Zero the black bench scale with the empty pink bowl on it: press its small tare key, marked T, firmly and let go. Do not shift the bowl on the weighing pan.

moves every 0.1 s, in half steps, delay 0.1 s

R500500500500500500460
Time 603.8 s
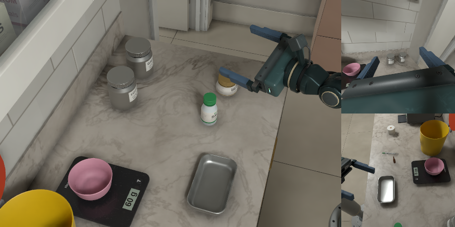C548 R529652431425509565559466573110

R489506495498498498460
R472514488493496494460
R450528477488492489500
R433544469485488484460
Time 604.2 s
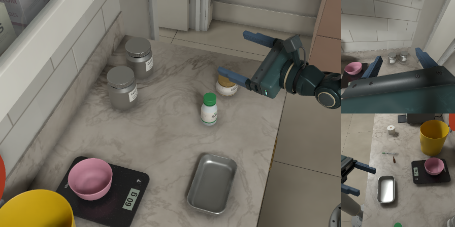C548 R525654429424515563556467576070

R423562460482486480460
R419574458480486479460
R420584456478484479469
R425590459478484479500
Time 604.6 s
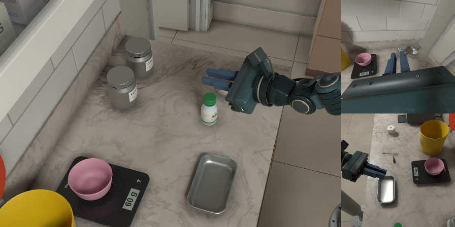C548 R509668421421533552544470585000

R429594460478484479500
R431598458478484477500
R435598461478484479500
R436600463478484479500
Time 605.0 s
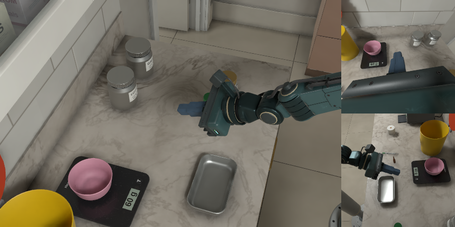C548 R495687414423551538530478593000

R440602466480484479500
R442602467480484479500
R443602469480486481500
R444602473480486481500
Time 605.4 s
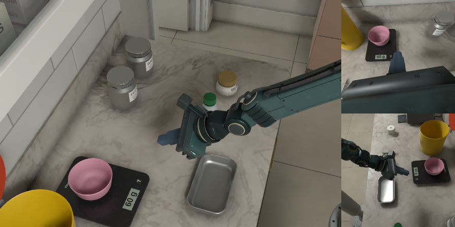C548 R484707407428566522518488598000

R448600476482486482500
R453590481485488484500
R462574488488490489500
R469560493490492492500
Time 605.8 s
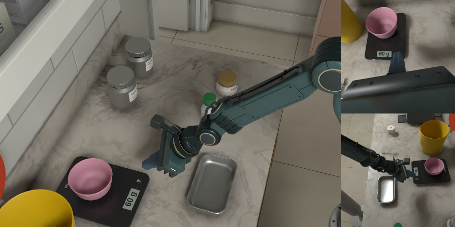C548 R475723404434574510510496599000

R478542497493496492500
R484528499497498495500
R492516500498498498500
hold
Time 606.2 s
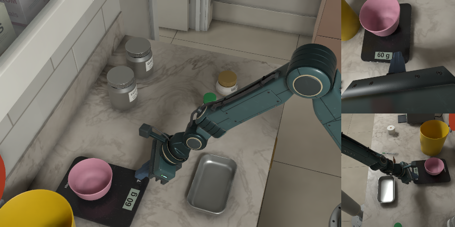C548 R471732403437578505507500600000

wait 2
R498500500
R496504499
R496508501
R496512501
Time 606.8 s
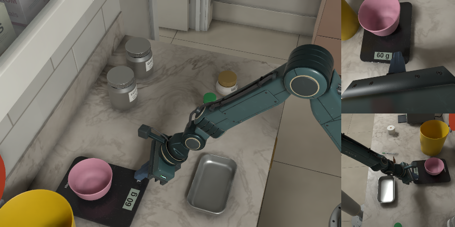C548 R470732403437578504507500600000

R496512501
R496512501
R498512502
R500514500
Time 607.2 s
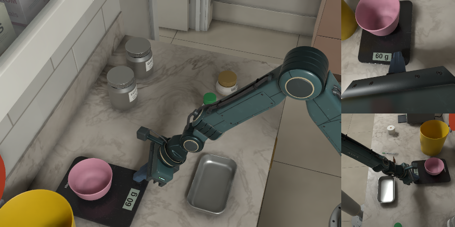C548 R469735403437578504507500600000

R500514500
R500514500
R500512500
R500516500
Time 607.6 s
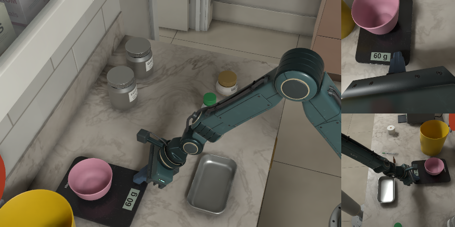C548 R469736403437577504507500600000

R500500500500500500500
hold
hold
hold
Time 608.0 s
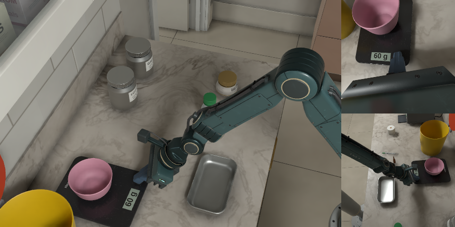C548 R469736403436577504507500600000

hold
hold
R502484500
R506464499498502500500
R519438498
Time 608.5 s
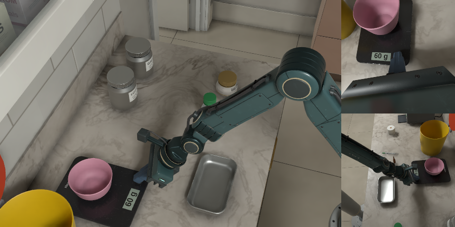C548 R470733403437577504507500600000

R533424497500500500540
R550416497500500500540
R562420495500500500540
R562430495500500500540
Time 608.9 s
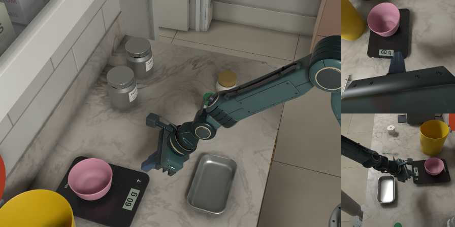C548 R479718402437577504507501600000

R556444496500500500540
R542462497500500498540
R527478498500500498540
R515490499500500500540
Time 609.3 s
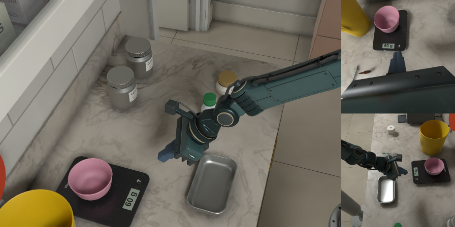C548 R488710402437578505507500600021

R504496501500500500540
R500500500500500500540
R500500500500500500540
R500500500500500500530
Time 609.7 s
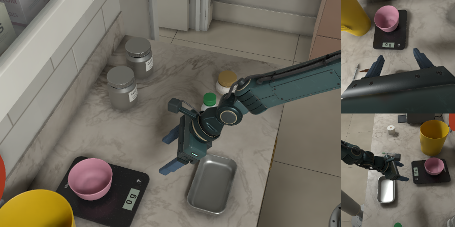C548 R488709402437578505507500600100

hold
hold
hold
hold
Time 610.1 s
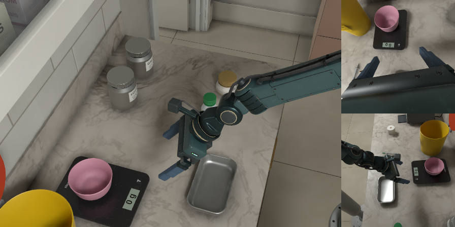C548 R488709402437578505507500600110

hold
hold
hold
hold
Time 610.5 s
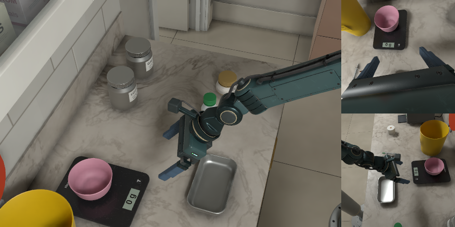C548 R488709402437578505507500600110

done
